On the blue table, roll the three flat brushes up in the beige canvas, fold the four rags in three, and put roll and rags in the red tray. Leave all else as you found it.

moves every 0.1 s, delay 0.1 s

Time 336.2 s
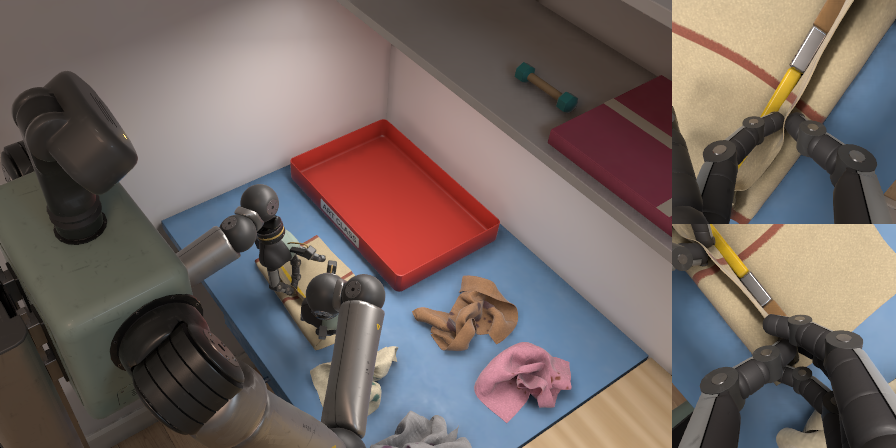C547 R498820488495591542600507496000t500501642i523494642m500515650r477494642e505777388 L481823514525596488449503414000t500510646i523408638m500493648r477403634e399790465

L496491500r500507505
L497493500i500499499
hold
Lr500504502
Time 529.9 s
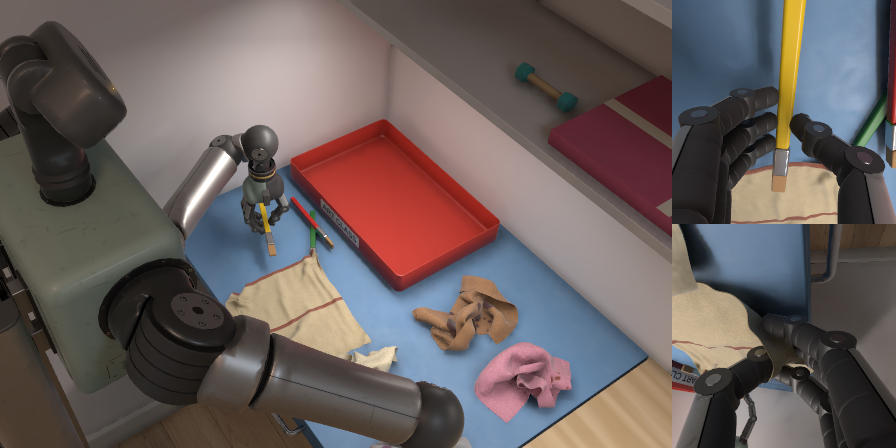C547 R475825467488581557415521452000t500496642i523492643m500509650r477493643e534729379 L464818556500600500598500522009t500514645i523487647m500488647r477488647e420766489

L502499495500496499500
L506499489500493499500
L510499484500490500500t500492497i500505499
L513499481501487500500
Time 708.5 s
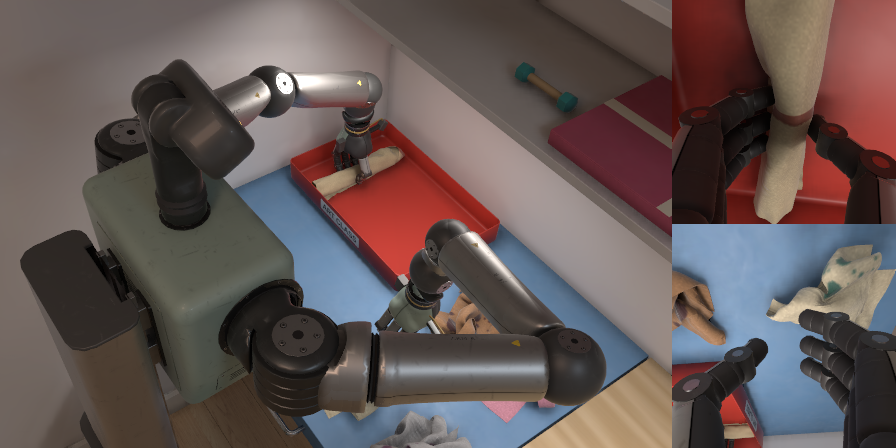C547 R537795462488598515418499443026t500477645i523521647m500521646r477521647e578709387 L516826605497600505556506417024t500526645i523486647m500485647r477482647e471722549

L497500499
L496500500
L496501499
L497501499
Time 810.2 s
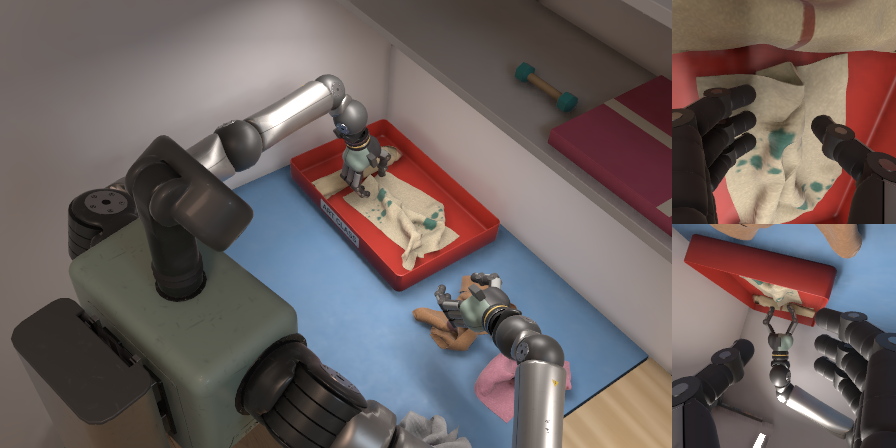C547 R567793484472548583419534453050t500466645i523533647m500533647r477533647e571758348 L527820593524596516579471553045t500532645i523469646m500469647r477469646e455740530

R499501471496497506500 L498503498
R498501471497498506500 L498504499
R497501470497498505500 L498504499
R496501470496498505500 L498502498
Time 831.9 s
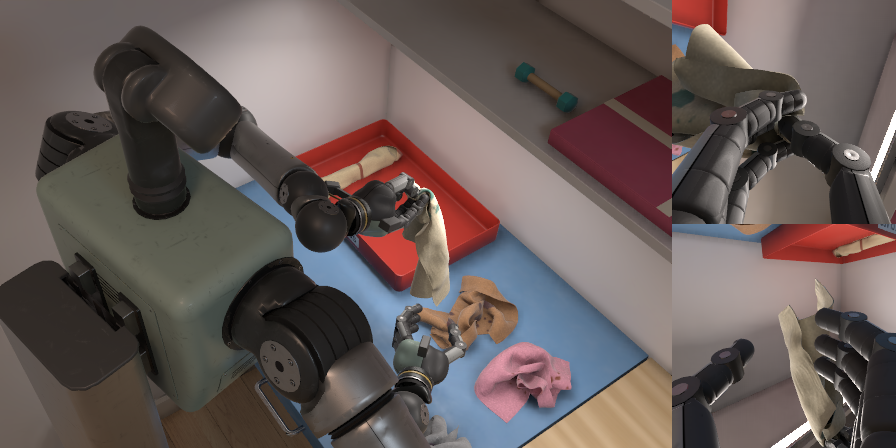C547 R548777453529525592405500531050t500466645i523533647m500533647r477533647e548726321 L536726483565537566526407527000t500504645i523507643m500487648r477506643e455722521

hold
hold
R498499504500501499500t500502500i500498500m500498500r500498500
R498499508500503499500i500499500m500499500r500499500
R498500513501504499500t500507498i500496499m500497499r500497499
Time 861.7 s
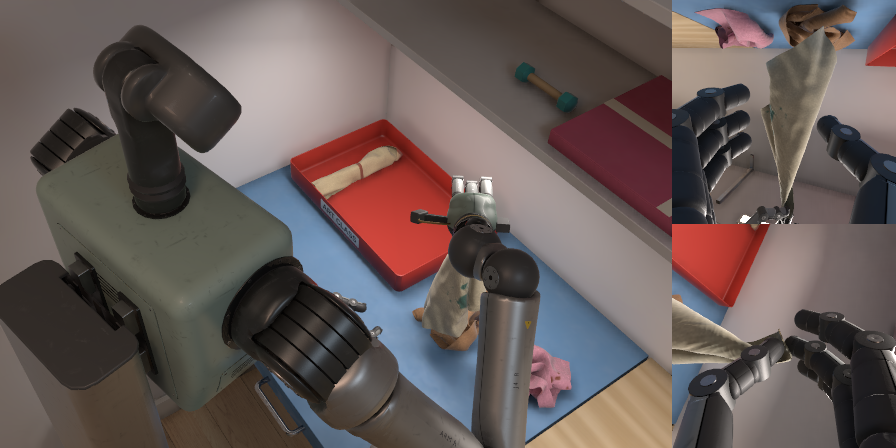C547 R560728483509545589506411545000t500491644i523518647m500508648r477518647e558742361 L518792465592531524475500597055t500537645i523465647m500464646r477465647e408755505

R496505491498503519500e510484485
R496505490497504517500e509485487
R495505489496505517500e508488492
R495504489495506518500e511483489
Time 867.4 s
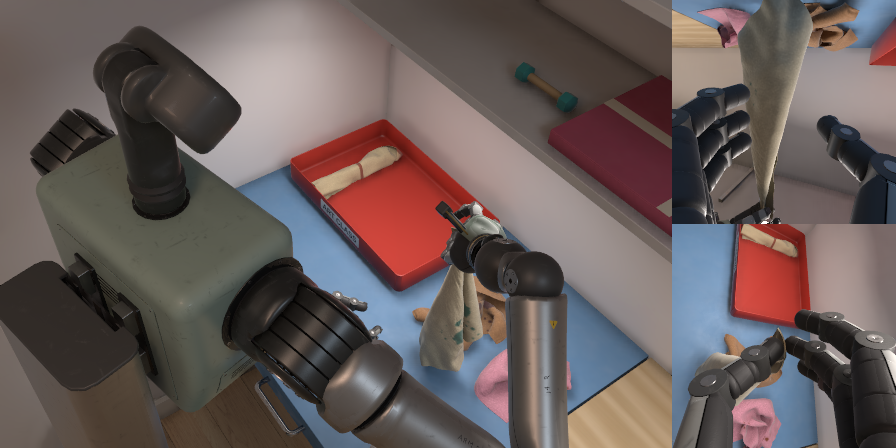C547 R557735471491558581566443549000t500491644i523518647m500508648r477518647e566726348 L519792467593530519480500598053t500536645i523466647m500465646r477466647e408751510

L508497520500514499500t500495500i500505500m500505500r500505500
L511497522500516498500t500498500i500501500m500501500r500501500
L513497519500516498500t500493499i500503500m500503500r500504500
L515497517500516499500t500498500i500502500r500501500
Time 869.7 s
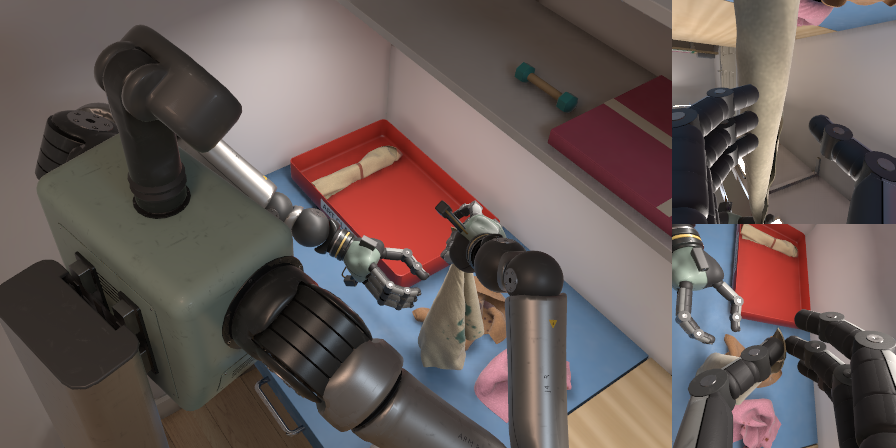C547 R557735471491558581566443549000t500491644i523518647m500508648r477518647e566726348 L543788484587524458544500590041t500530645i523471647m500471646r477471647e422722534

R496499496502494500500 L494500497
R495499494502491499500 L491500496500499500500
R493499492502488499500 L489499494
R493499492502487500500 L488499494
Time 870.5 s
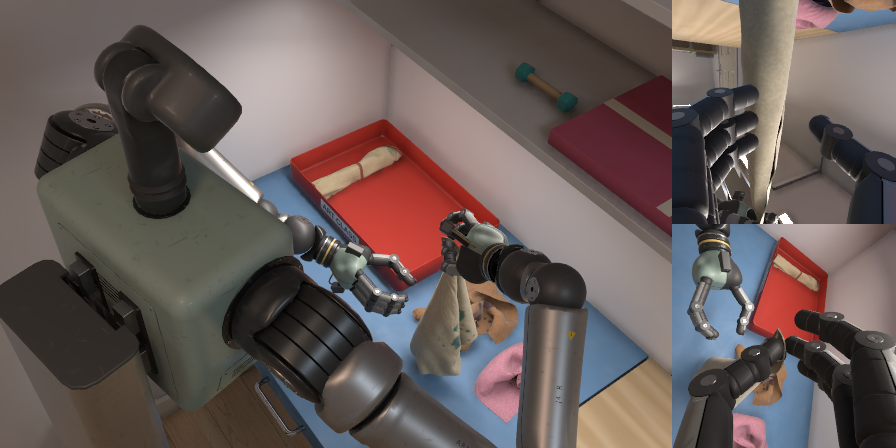C547 R552735466465553577546438564000t500491644i523518647m500508648r477518647e565725343 L535788480588524460541500591041t500530645i523471647m500471646r477471647e416723534

R493499492502487500500 L488499494500499500500
R493500492502487499500 L488500494500499500500
R493500493502487499500e507491503 L488500494500499500500
R493499493502487500500e509486501 L488500494
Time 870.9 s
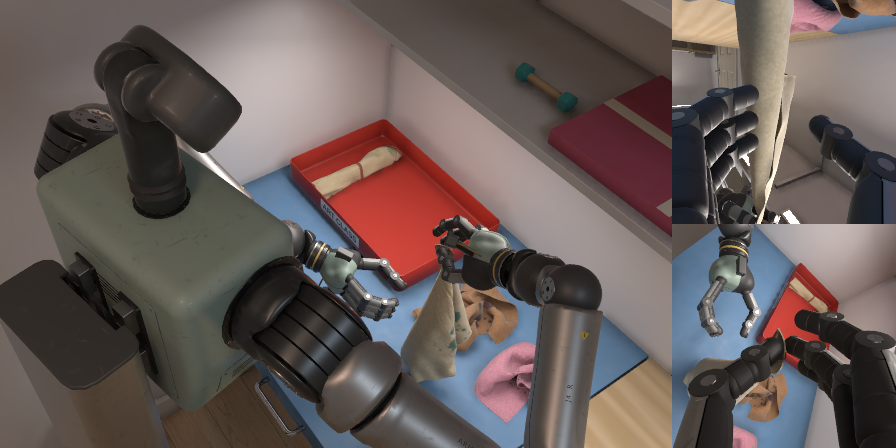C547 R549735462451551571533436569000t500491644i523518647m500508648r477518647e567722343 L531788477589524461540500592041t500530645i523471647m500471646r477471647e413724534

R493499493502487500500e508488503 L488500494500499500500
R493499493503487499500e508489505 L489500494
R493499493503487499500e509488506 L489499494500499499500
R493500492502487500500e509491509 L488499494
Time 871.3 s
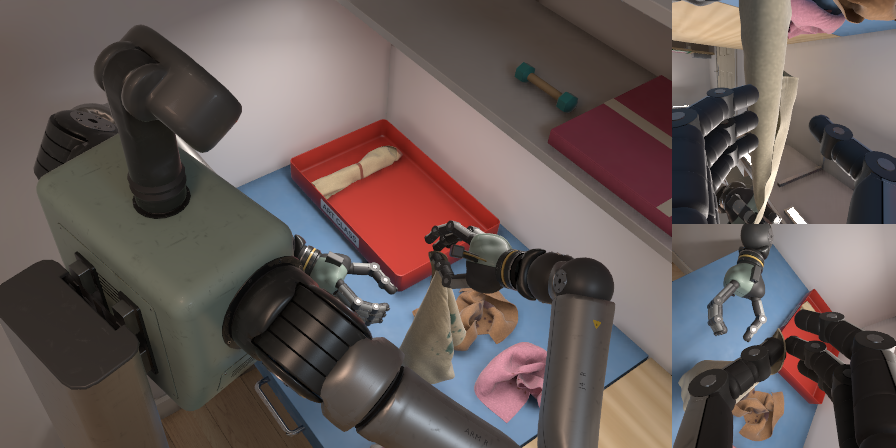C547 R547735459438549562518433572000t500491644i523518647m500508648r477518647e570716344 L526788474590524463539500592041t500530645i523471647m500471646r477471647e410725533

R493499492502487500500e509491511 L488500495500499500500
R493499493502487499500e509489511 L488500495
R493500493502487499500e509488511 L488500494500499500500
R493499495502489500500e508491511 L490500495
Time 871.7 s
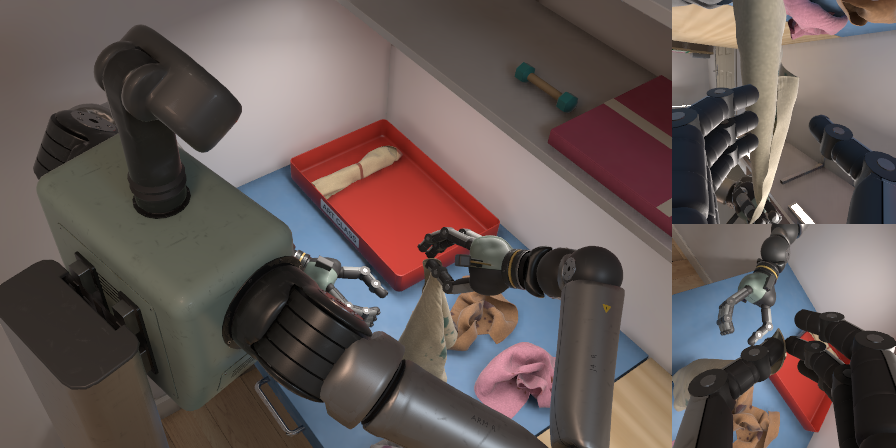C547 R544735455428548550504430572000t500491644i523518647m500508648r477518647e574712348 L521788472590524464537500593041t500530645i523471647m500471646r477471647e406725533

R495499496501493500500m500494497e505494508 L493499496
R497499497501496500500
R498499499
L499500500
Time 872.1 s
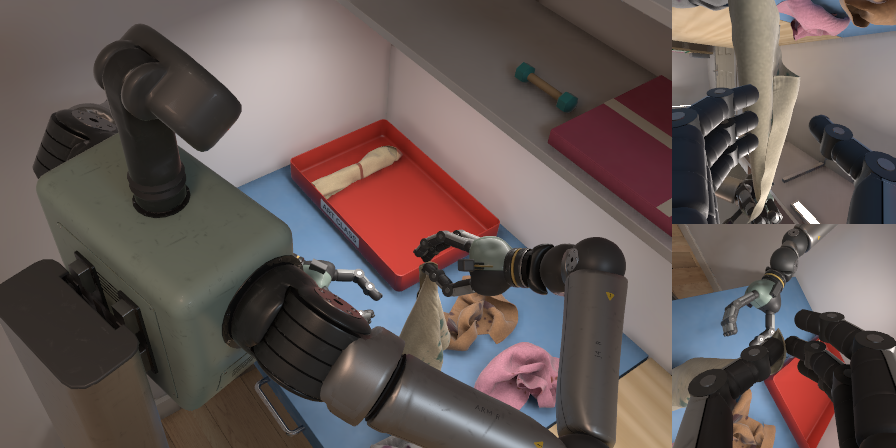C547 R543735454424547545499429571000t500490644i523518647m500507648r477518647e575710350 L520788471590524464537500593041t500530645i523471647m500471646r477471647e405725533

hold
hold
hold
hold
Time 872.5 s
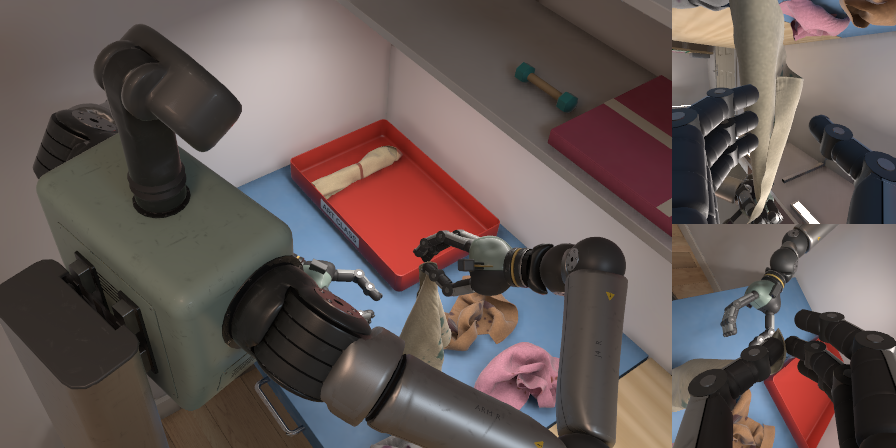C547 R543735454424547545499429571000t500490644i523518647m500507648r477518647e575710350 L520788471590524464537500593041t500530645i523471647m500471646r477471647e405725533

hold
hold
hold
hold
hold
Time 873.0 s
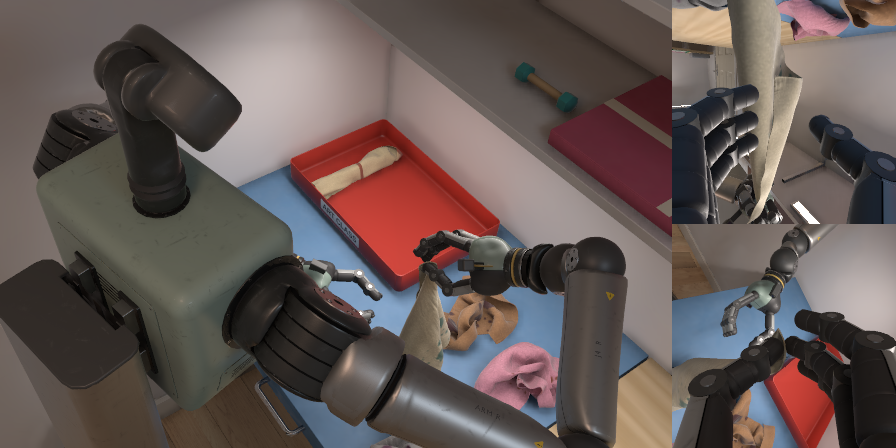C547 R543735454424547545499429571000t500490644i523518647m500507648r477518647e575710350 L520788471590524464537500593041t500530645i523471647m500471646r477471647e405725533

hold
hold
hold
hold
hold
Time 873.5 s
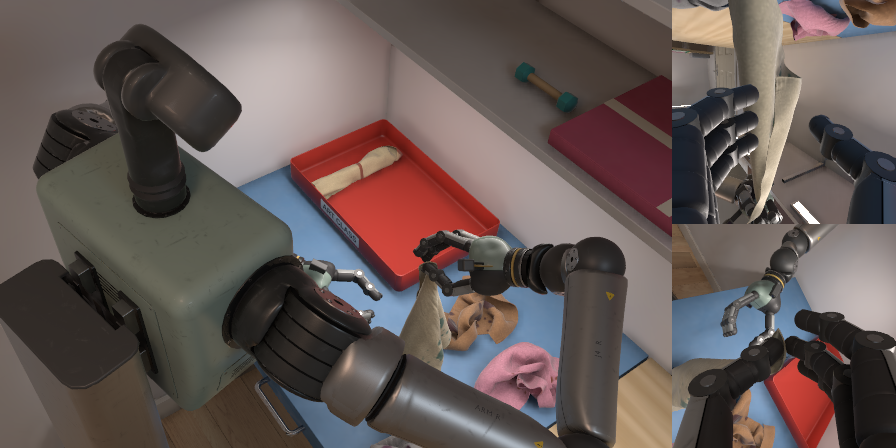C547 R543735454424547545499429571000t500490644i523518647m500507648r477518647e575710350 L520788471590524464537500593041t500530645i523471647m500471646r477471647e405725533

hold
hold
L503499500500502500500
L508499502500505500500
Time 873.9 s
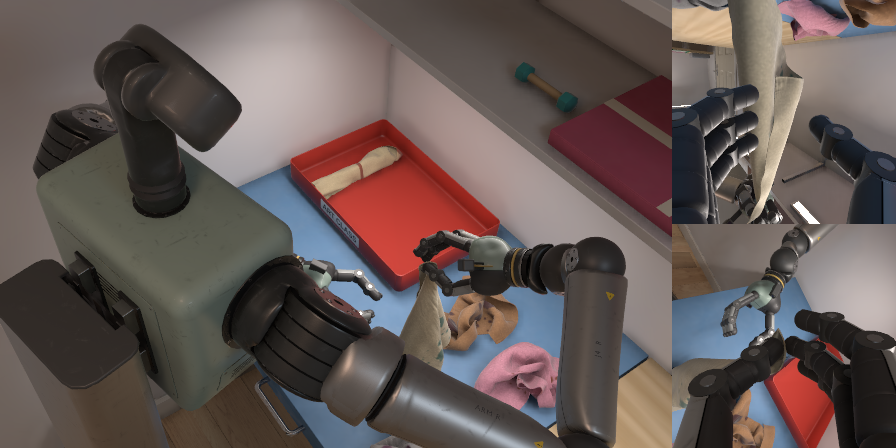C547 R543735454424547545499429571000t500490644i523518647m500507648r477518647e575710350 L521788471590524463538500592041t500530645i523471647m500471646r477471647e406725533

L513499503500508500500
L517500503500510500500e523491505
L519500503500511500500
L519499504500511500500
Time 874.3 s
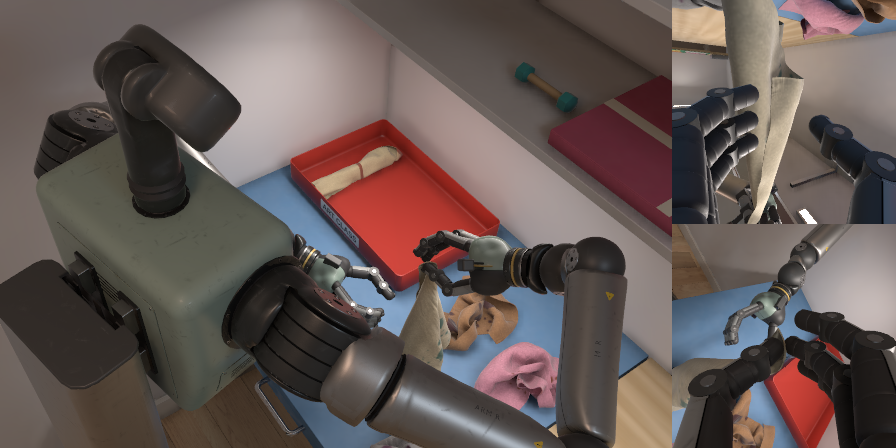C547 R543735455424547545499429571000t500490644i523518647m500507648r477518647e575710350 L528789473584524451551500586041t500530645i523471647m500471646r477471647e415722535

L518499504500511500500
L517499503500511500500
L514499502500509500500
L510499502500507501500
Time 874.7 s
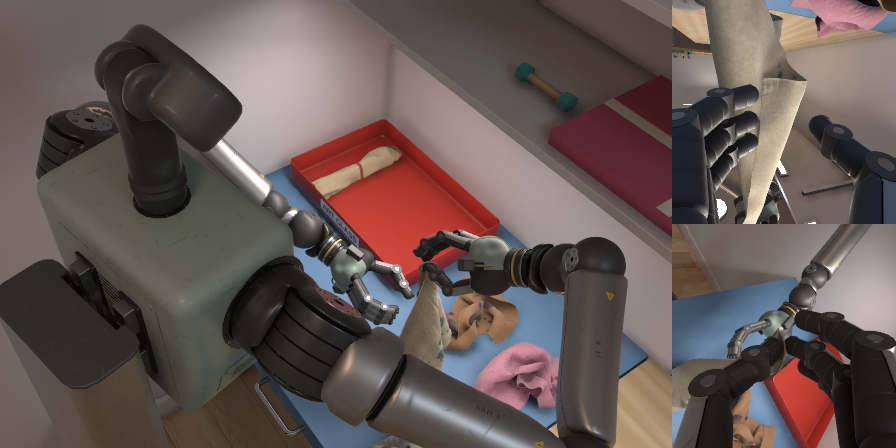C547 R543735454424547545499429571000t500490644i523518647m500507648r477518647e575710350 L535789474575524438563500577041t500530645i523471647m500471646r477471647e424720535

hold
hold
L498500500
hold
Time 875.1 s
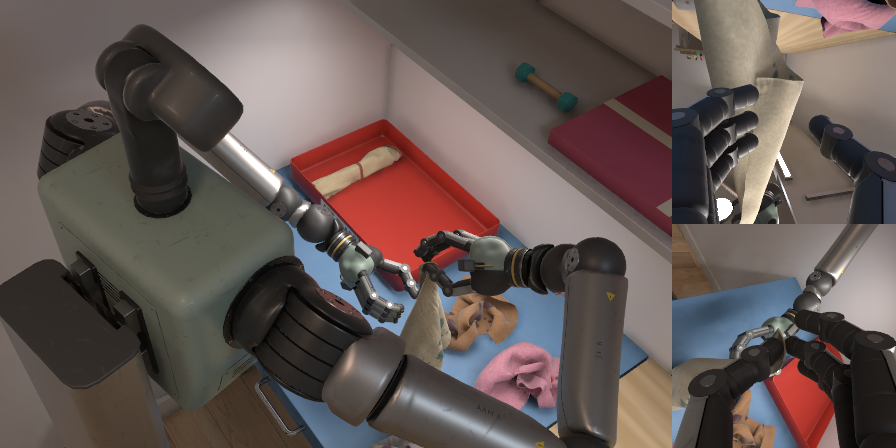C547 R543735454424547545499429571000t500490644i523518647m500507648r477518647e575710350 L537789474573525436566500575041t500530645i523471647m500471646r477471647e426719535

hold
L499499499
hold
hold
L497500499500498499500t500502500i500498500m500498500r500498500
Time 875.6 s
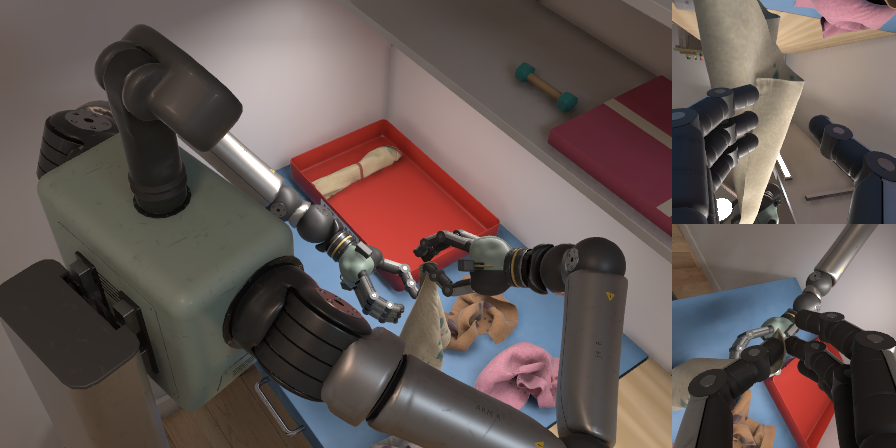C547 R543735454424547545499429571000t500490644i523518647m500507648r477518647e575710350 L537789474573525436566500575041t500530645i523471647m500471646r477471647e426719535

L496501497499495499500t500505500i500496500m500496500r500496500
L494502495499491499500i500496500
L494501494500488499500
L494502492500488498500
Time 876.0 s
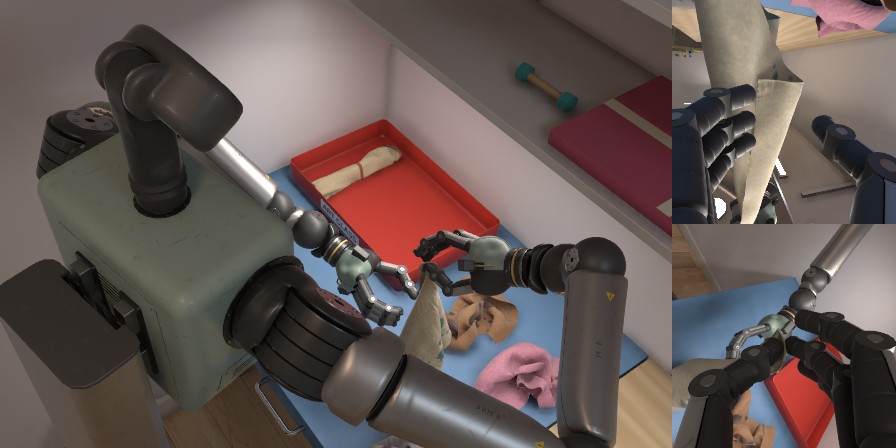C547 R543735454424547545499429571000t500490644i523518647m500507648r477518647e575710350 L536789473578523441560500580047t500533645i523469647m500468646r477468647e423721534

L496502493500488498500
L496502492499488499500
L497502492499488499500e495515492
L498502492500487498500e497516490
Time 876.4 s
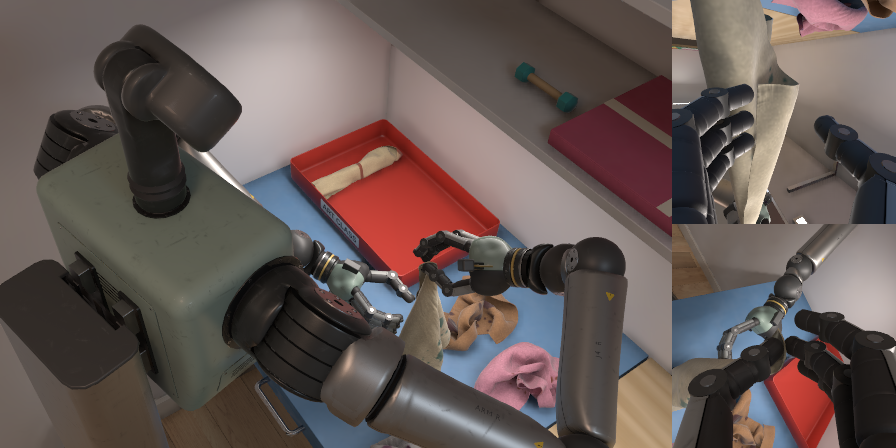C547 R543735454424547545499429571000t500490644i523518647m500507648r477518647e575710350 L534791470588522458543500590050t500535644i523467647m500467646r477467647e418729530

L498501492500487498500
L498502492500488499500
L499501491500488499500
L501501490500488498500
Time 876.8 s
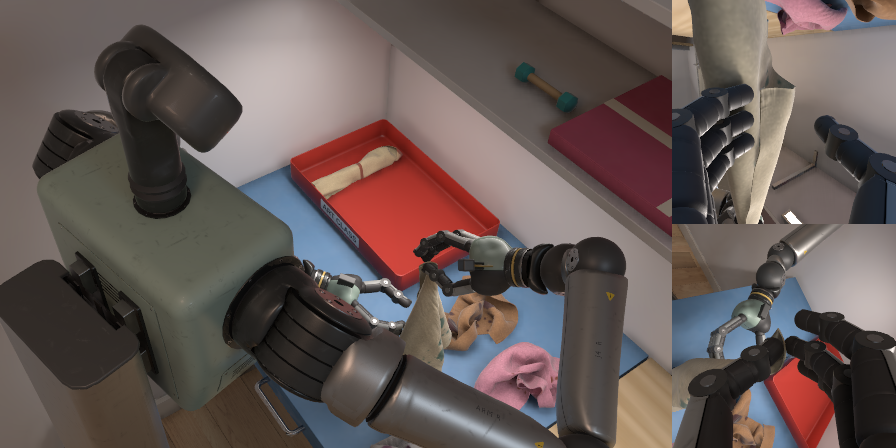C547 R543735454424547545499429571000t500490644i523518647m500507648r477518647e575710350 L535791467595520476525499597050t500535644i523467647m500467646r477467647e417737524

L501502491500488498500
L502501490500487498500
L503500491500488499500
L502500492500490499500
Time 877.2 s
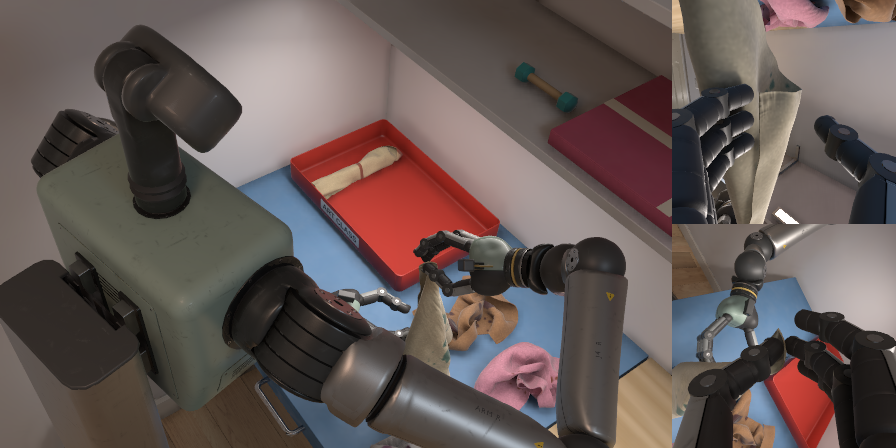C547 R543735454424547545499429571000t500490644i523518647m500507648r477518647e575710350 L536792463598518493507500600050t500535644i523467647m500467646r477467647e418747515

L501500494500493499500
L500500497500496499500
hold
hold
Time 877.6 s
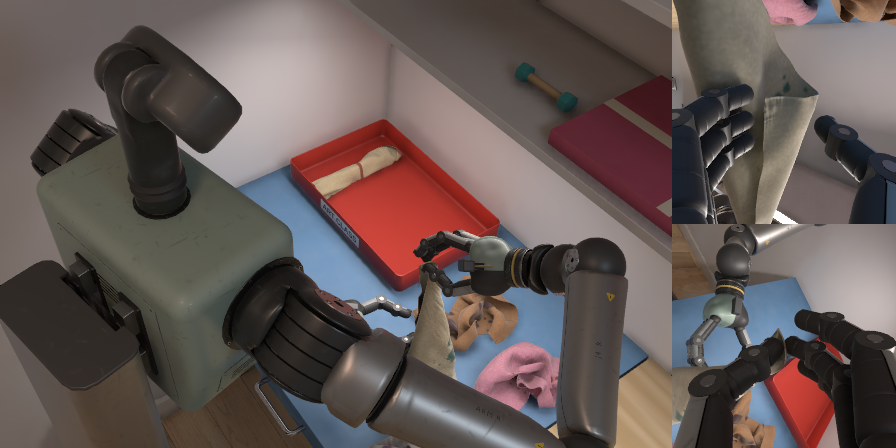C547 R543735454424547545499429571000t500490644i523518647m500507648r477518647e575710350 L537792462599517502498499600050t500535644i523467647m500467646r477467647e419751510

hold
L498499499
hold
hold
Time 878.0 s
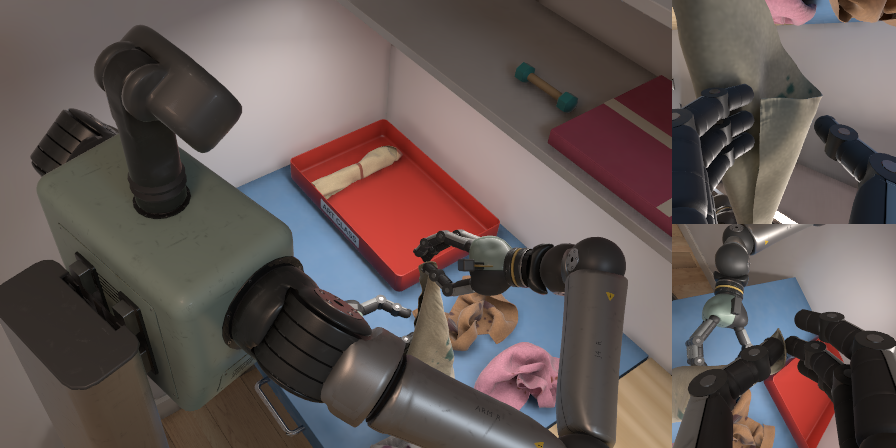C547 R543735454424547545499429571000t500490644i523518647m500507648r477518647e575710350 L537792462599517502498499600050t500535644i523467647m500467646r477467647e419751510

hold
hold
hold
hold
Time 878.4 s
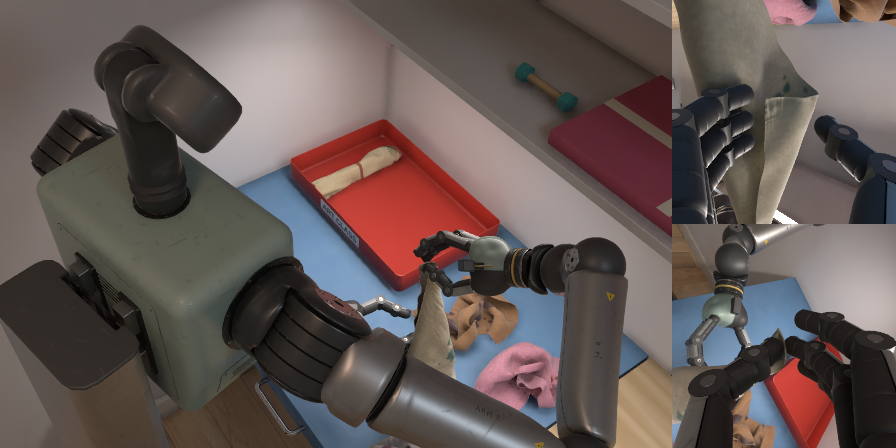C547 R543735454424547545499429571000t500490644i523518647m500507648r477518647e575710350 L537792462599517502498499600050t500535644i523467647m500467646r477467647e419751510

hold
hold
hold
hold
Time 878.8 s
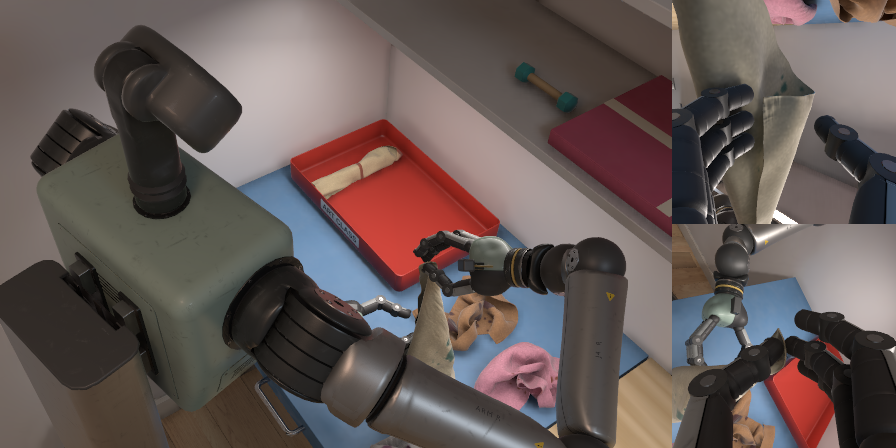C547 R543735454424547545499429571000t500490644i523518647m500507648r477518647e575710350 L537792462599517502498499600050t500535644i523467647m500467646r477467647e419751510

hold
hold
hold
hold
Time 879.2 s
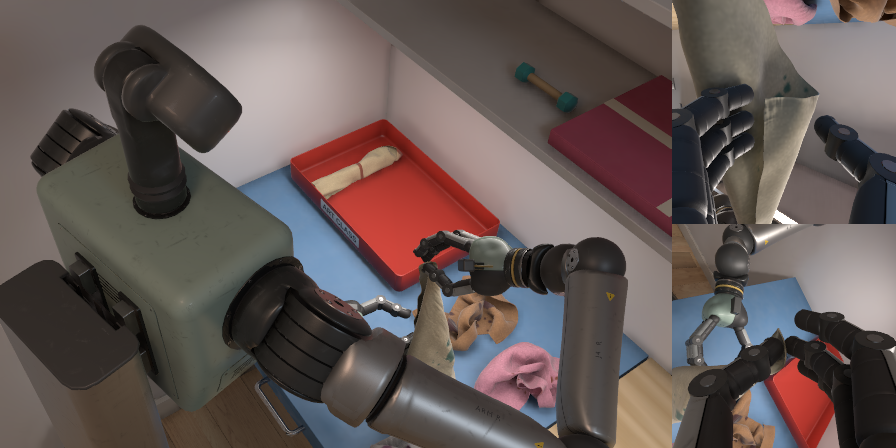C547 R543735454424547545499429571000t500490644i523518647m500507648r477518647e575710350 L537792462599517502498499600050t500535644i523467647m500467646r477467647e419751510

hold
hold
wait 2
L502500500499499500500
L505500500499497500500
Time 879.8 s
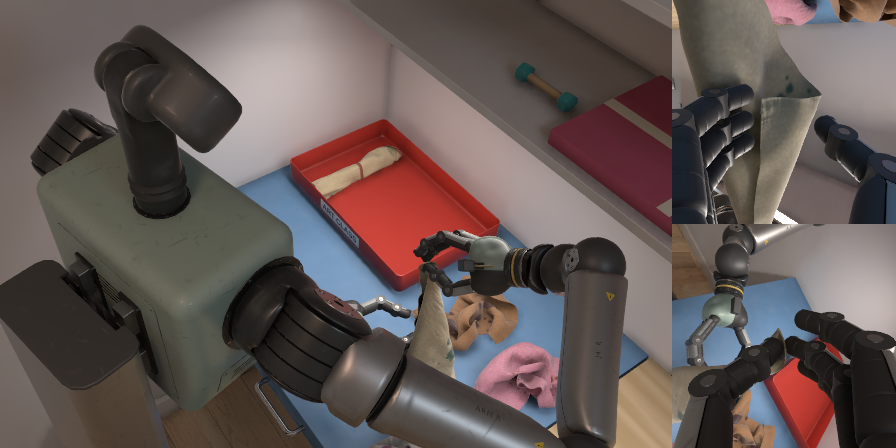C547 R543735454424547545499429571000t500490644i523518647m500507648r477518647e575710350 L538792462599517503497500600050t500535644i523467647m500467646r477467647e419751510

L507500501500495500500
L508500503500494500500
L508499505500493500500
L506499506500492501500
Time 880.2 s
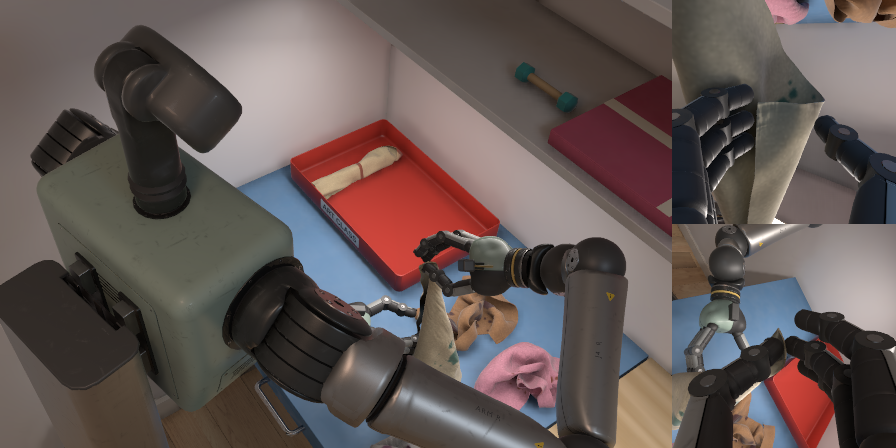C547 R543735454424547545499429571000t500490644i523518647m500507648r477518647e575710350 L541793463598517511489500599050t500535644i523467647m500467646r477467647e422754505

L504499508500492500500e507505490
L501499510500492500500e506504492
L499499509500493500500
L498499508500495500500
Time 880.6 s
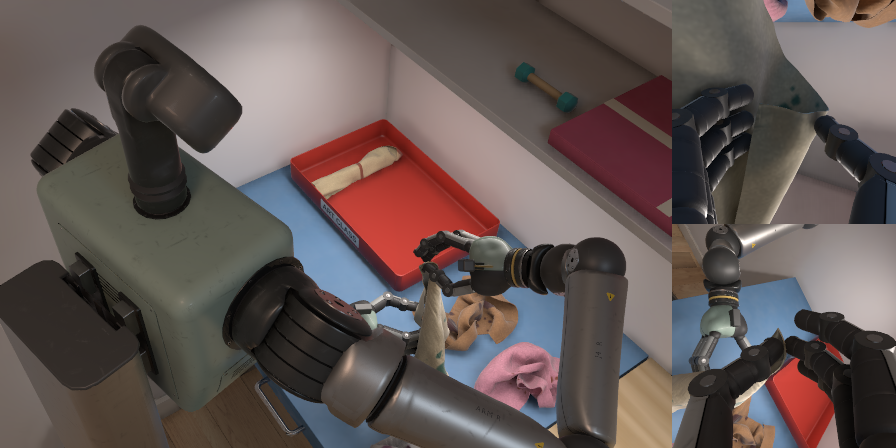C547 R543735454424547545499429571000t500490644i523518647m500507648r477518647e575710350 L543793467596518522477500597050t500535644i523467647m500467646r477467647e424756501

hold
hold
L498500500
hold
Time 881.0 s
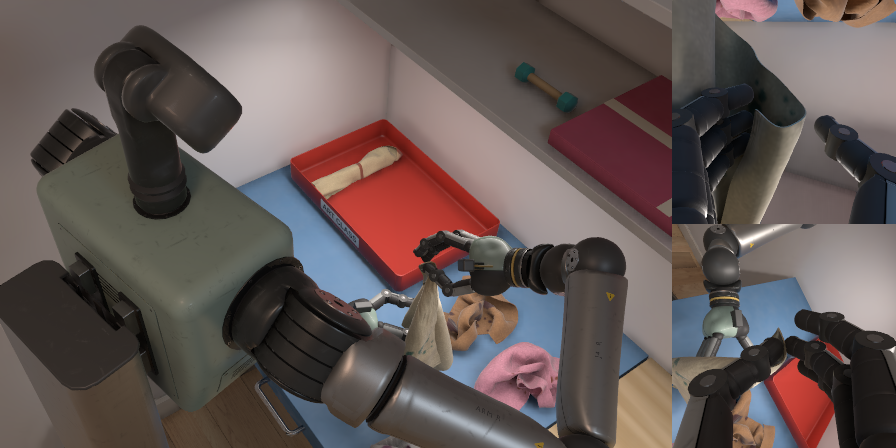C547 R543735454424547545499429571000t500490644i523518647m500507648r477518647e575710350 L543793469595518524475500597050t500535644i523467647m500467646r477467647e424756501

hold
hold
hold
hold
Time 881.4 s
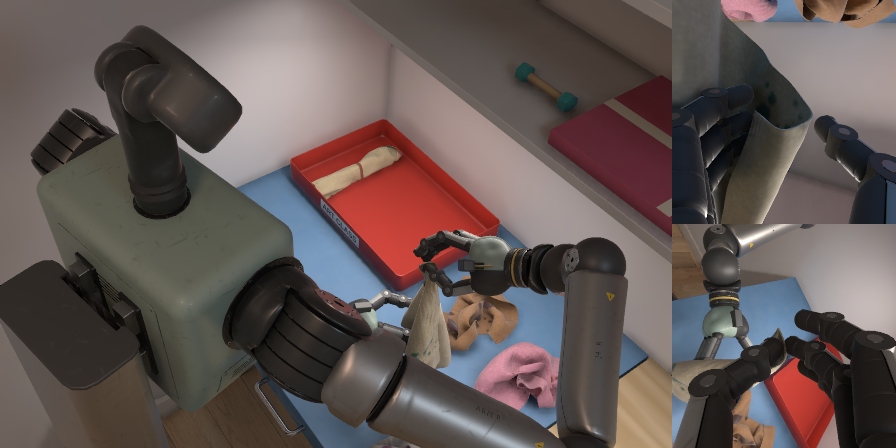C547 R543735454424547545499429571000t500490644i523518647m500507648r477518647e575710350 L542793469595518524475500597050t500535644i523467647m500467646r477467647e424756501

hold
hold
hold
hold
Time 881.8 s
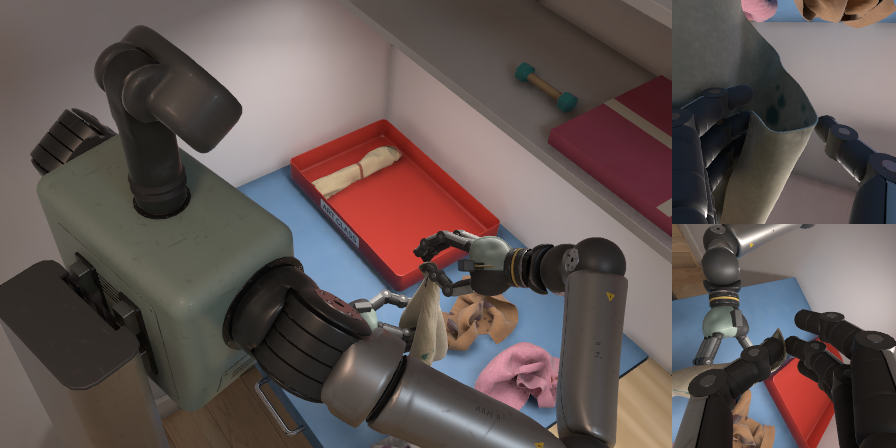C547 R543735454424547545499429571000t500490644i523518647m500507648r477518647e575710350 L542793469595518524476500597050t500535644i523467647m500467646r477467647e424756501

hold
hold
hold
hold
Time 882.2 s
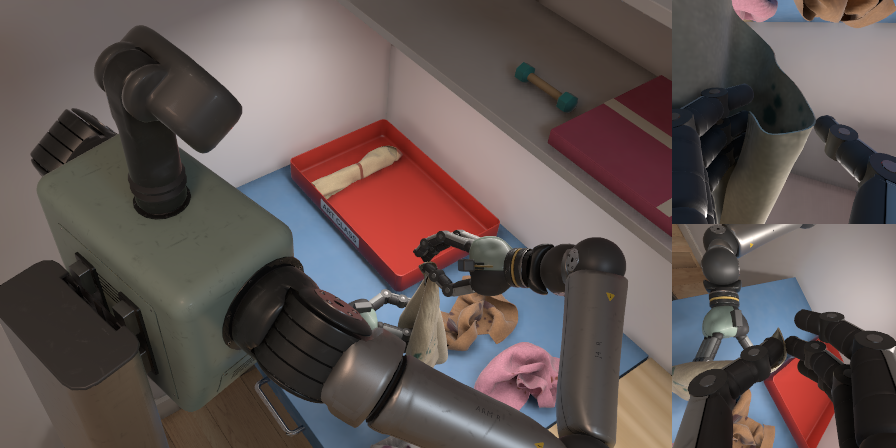C547 R543735454424547545499429571000t500490644i523518647m500507648r477518647e575710350 L542793469595518524476500597050t500535644i523467647m500467646r477467647e424756501

hold
hold
hold
hold
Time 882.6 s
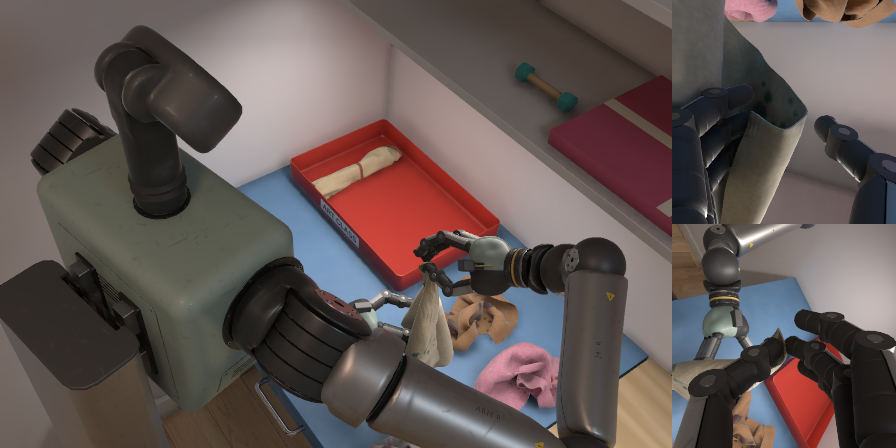C547 R543735454424547545499429571000t500490644i523518647m500507648r477518647e575710350 L542793469595518524476500597050t500535644i523467647m500467646r477467647e424756501

hold
hold
hold
hold
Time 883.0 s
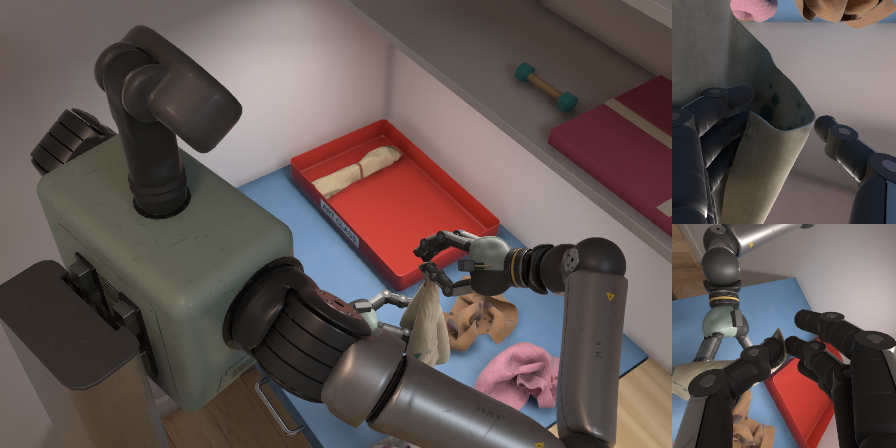C547 R543735454424547545499429571000t500490644i523518647m500507648r477518647e575710350 L542793469595518524476500597050t500535644i523467647m500467646r477467647e424756501

hold
hold
hold
hold
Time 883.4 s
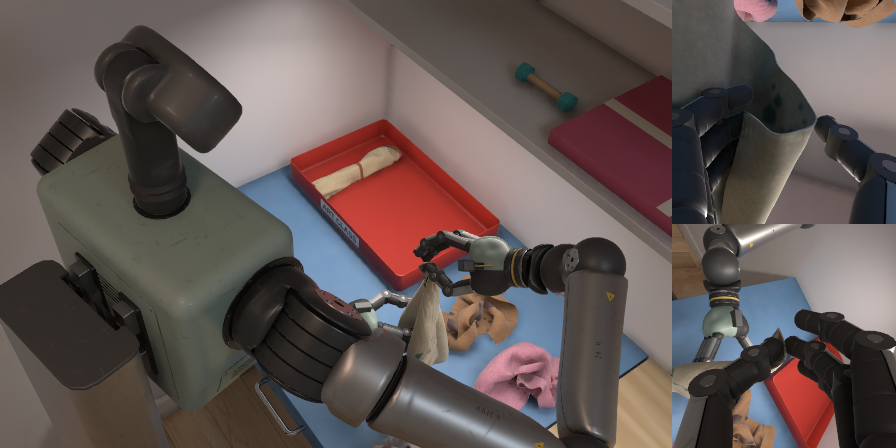C547 R543735454424547545499429571000t500490644i523518647m500507648r477518647e575710350 L542793469595518524476500597050t500535644i523467647m500467646r477467647e424756501

hold
hold
hold
hold
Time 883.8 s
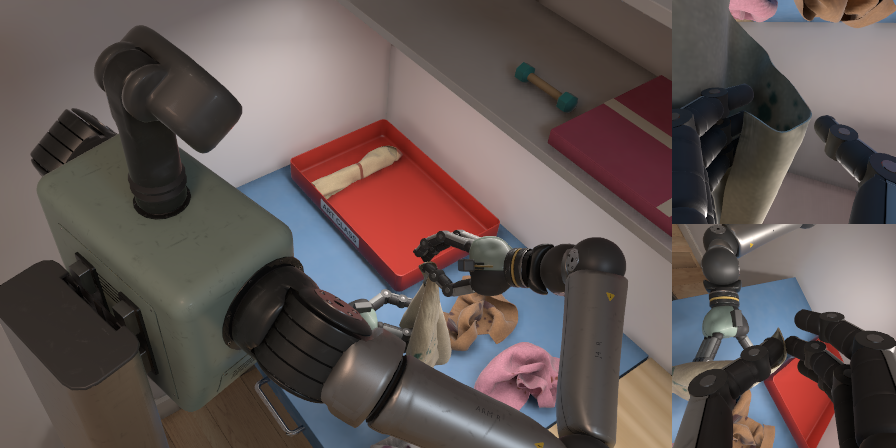C547 R543735454424547545499429571000t500490644i523518647m500507648r477518647e575710350 L542793469595518524476500597050t500535644i523467647m500467646r477467647e424756501

hold
hold
hold
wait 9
L499499501500502500500
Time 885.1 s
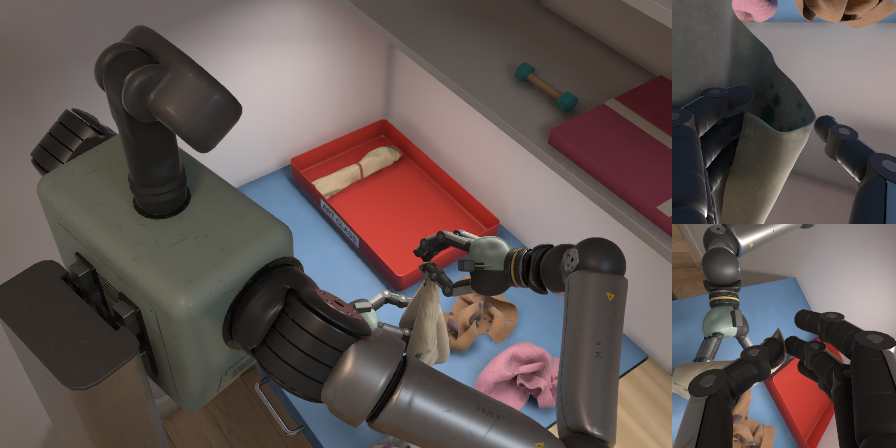C547 R543735454424547545499429571000t500490644i523518647m500507648r477518647e575710350 L542793469595518524476500597050t500535644i523467647m500467646r477467647e424756501

L500499502500504500500
L500498504500507499500
L500498503500510499500
L500499504500511500500
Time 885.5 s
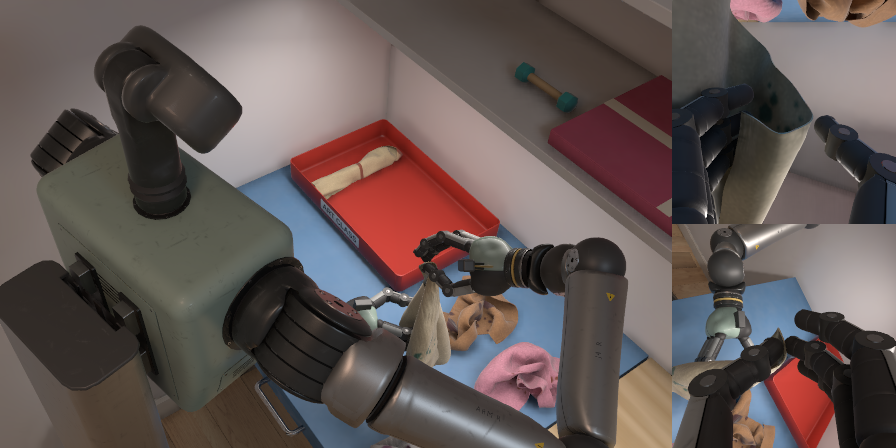C547 R543735454424547545499429571000t500490644i523518647m500507648r477518647e575710350 L543793469597517517483500599050t500535644i523467647m500467646r477467647e422753507

L501499503500511500500
L501498503500511500500
L501498503500511500500
L501499503500510500500
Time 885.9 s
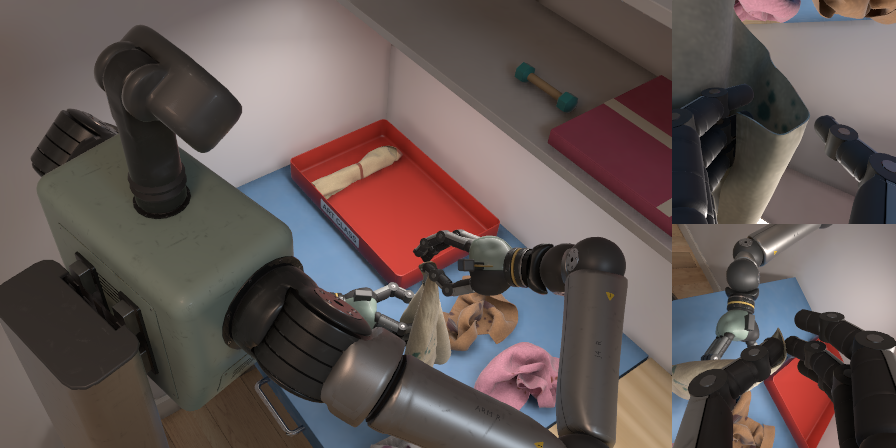C547 R543735454424547545499429571000t500490644i523518647m500507648r477518647e575710350 L544792470599517500500500600050t500535644i523467647m500467646r477467647e421746515

L501499503500510500500
L501499503499511500500
L501499503500511500500e506484514
L501499502500511500500
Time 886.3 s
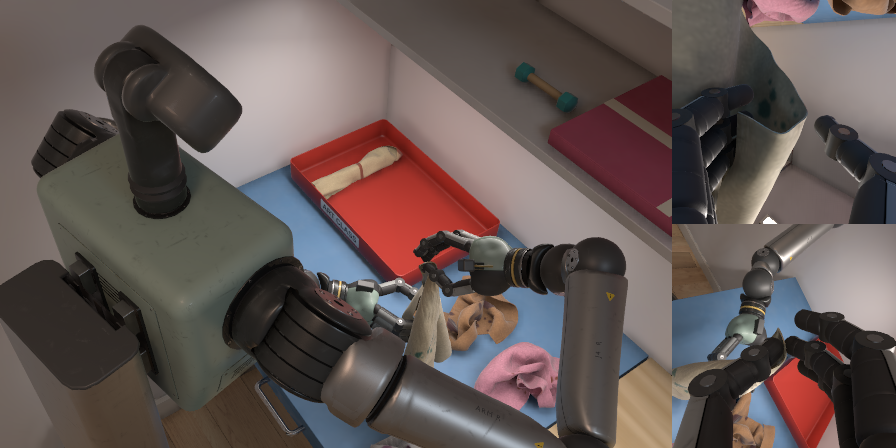C547 R543735454424547545499429571000t500490644i523518647m500507648r477518647e575710350 L545792471597517485515500599050t500535644i523467647m500467646r477467647e422740521

L502499502500511500500
L501499502500510500500
L502498501500510500500
L502499501500511500500
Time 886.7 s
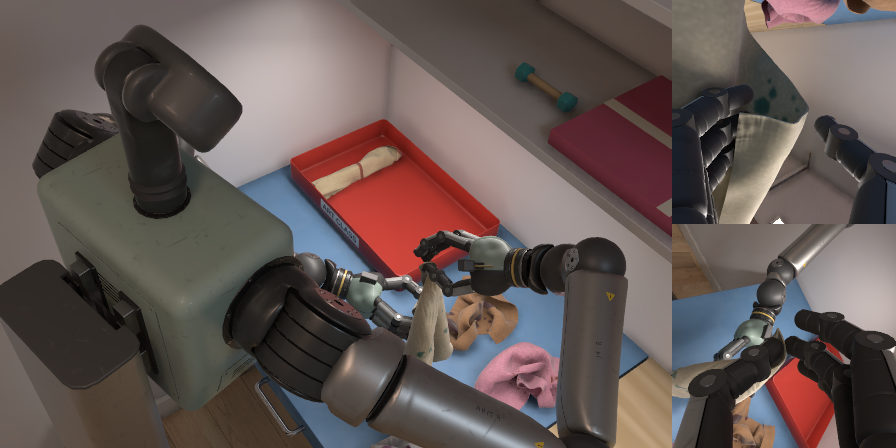C547 R543735454424547545499429571000t500490644i523518647m500507648r477518647e575710350 L546792472594517470531500595050t500535644i523467647m500467646r477467647e424735525

L502499501500511500500
L502499501500510500500
L502499500500510500500
L501498500500509500500
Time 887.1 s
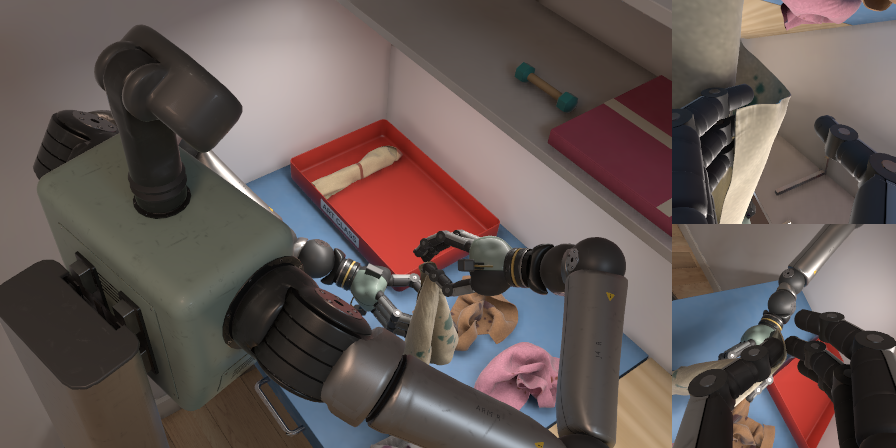C547 R543735454424547545499429571000t500490644i523518647m500507648r477518647e575710350 L547792472588517455545500589050t500535644i523467647m500467646r477467647e428732527

L500499500500506500500
L499499500500503500500
hold
hold
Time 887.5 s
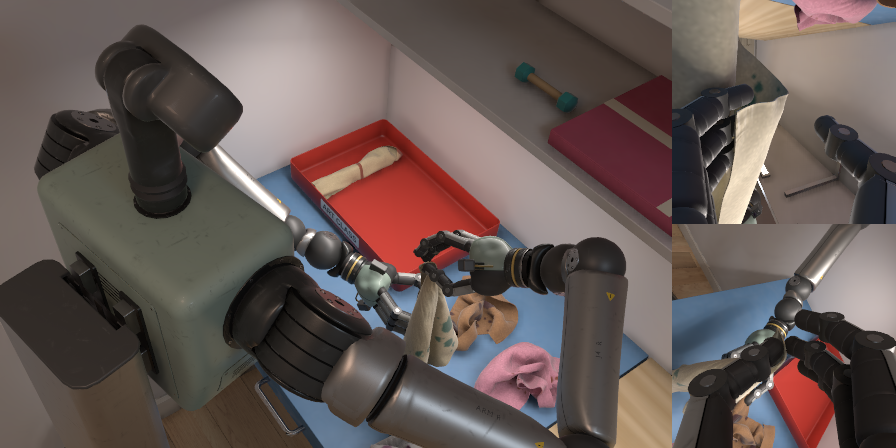C547 R543735454424547545499429571000t500490644i523518647m500507647r477518647e575710350 L548792472584517449552500585050t500535644i523467647m500467646r477467647e430730527

hold
hold
hold
hold
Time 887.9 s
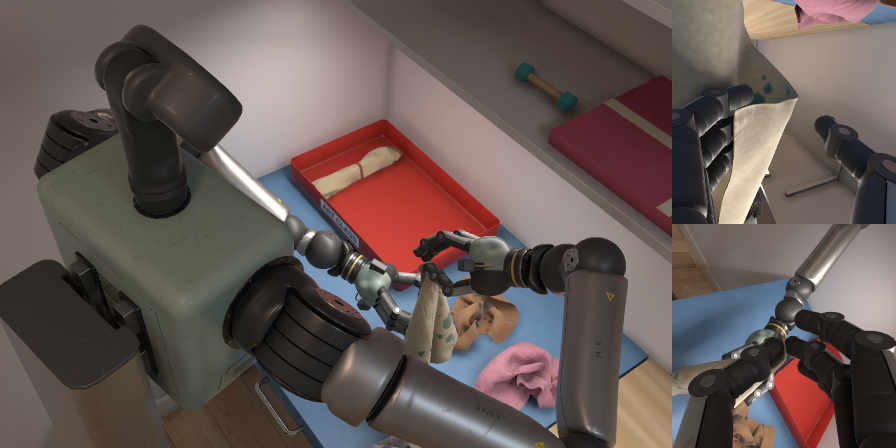C547 R543735454424547545499429571000t500490644i523518647m500507647r477518647e575710350 L548792472584517449552500585050t500535644i523467647m500467646r477467647e430730527

hold
hold
hold
hold
